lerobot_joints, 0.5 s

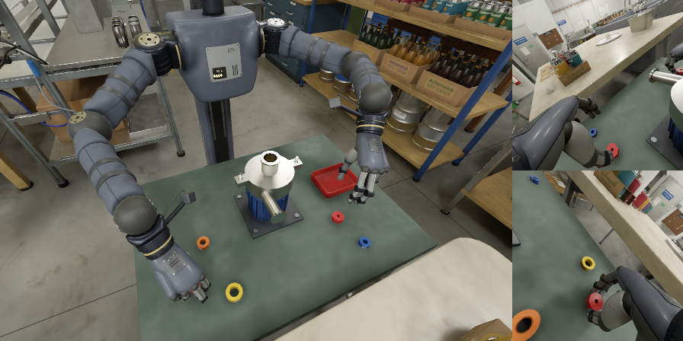R joints 71 44 -72 62 80 -51 -7, 704 -321 19, 0 0 -100, 93 37 0, 25, tips 16 24 125, 25 64 126, 6 65 125, -10 43 56, -22 42 51. L joints 82 32 -74 75 76 -53 26, 697 93 145, 2 -28 -96, -93 34 -12, 69, tips 15 -5 124, 24 -89 125, 7 -88 125, -10 -40 65, -22 -39 59. Torso joints 608. Camera 939 -285 591, -63 32 -71, 44 90 1
{"right_j1.pos": 71.2, "right_j2.pos": 43.8, "right_j3.pos": -72.4, "right_j4.pos": 61.6, "right_j5.pos": 80.4, "right_j6.pos": -50.5, "right_j7.pos": -7.3, "right_grip.pos": 26, "right_thumb_x.pos": 15.9, "right_thumb_y.pos": 24.5, "right_thumb_z.pos": 124.5, "right_index_x.pos": 24.7, "right_index_y.pos": 64.1, "right_index_z.pos": 126.1, "right_middle_x.pos": 6.3, "right_middle_y.pos": 65.5, "right_middle_z.pos": 124.8, "right_ring_x.pos": -10.0, "right_ring_y.pos": 42.8, "right_ring_z.pos": 56.0, "right_little_x.pos": -21.7, "right_little_y.pos": 41.5, "right_little_z.pos": 50.7, "left_j1.pos": 81.6, "left_j2.pos": 32.1, "left_j3.pos": -74.3, "left_j4.pos": 75.0, "left_j5.pos": 76.0, "left_j6.pos": -53.1, "left_j7.pos": 26.1, "left_grip.pos": 72, "left_thumb_x.pos": 14.7, "left_thumb_y.pos": -4.7, "left_thumb_z.pos": 124.2, "left_index_x.pos": 24.1, "left_index_y.pos": -88.6, "left_index_z.pos": 125.3, "left_middle_x.pos": 6.7, "left_middle_y.pos": -88.3, "left_middle_z.pos": 125.3, "left_ring_x.pos": -9.7, "left_ring_y.pos": -40.2, "left_ring_z.pos": 64.7, "left_little_x.pos": -21.6, "left_little_y.pos": -39.0, "left_little_z.pos": 58.5, "t1.pos": 607.8}

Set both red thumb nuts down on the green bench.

{"right_j1.pos": 71.2, "right_j2.pos": 43.8, "right_j3.pos": -72.4, "right_j4.pos": 61.6, "right_j5.pos": 80.4, "right_j6.pos": -50.5, "right_j7.pos": -7.3, "right_grip.pos": 11, "right_thumb_x.pos": 18.7, "right_thumb_y.pos": 43.5, "right_thumb_z.pos": 119.5, "right_index_x.pos": 22.6, "right_index_y.pos": 52.8, "right_index_z.pos": 123.2, "right_middle_x.pos": 6.2, "right_middle_y.pos": 59.1, "right_middle_z.pos": 122.4, "right_ring_x.pos": -10.1, "right_ring_y.pos": 43.0, "right_ring_z.pos": 55.8, "right_little_x.pos": -21.1, "right_little_y.pos": 40.7, "right_little_z.pos": 51.1, "left_j1.pos": 81.6, "left_j2.pos": 36.3, "left_j3.pos": -71.5, "left_j4.pos": 91.3, "left_j5.pos": 62.2, "left_j6.pos": -55.9, "left_j7.pos": 63.4, "left_grip.pos": 71, "left_thumb_x.pos": 14.8, "left_thumb_y.pos": -4.3, "left_thumb_z.pos": 124.2, "left_index_x.pos": 24.0, "left_index_y.pos": -88.8, "left_index_z.pos": 125.3, "left_middle_x.pos": 6.7, "left_middle_y.pos": -88.5, "left_middle_z.pos": 125.3, "left_ring_x.pos": -9.7, "left_ring_y.pos": -40.2, "left_ring_z.pos": 65.4, "left_little_x.pos": -21.5, "left_little_y.pos": -39.1, "left_little_z.pos": 59.1, "t1.pos": 607.7}
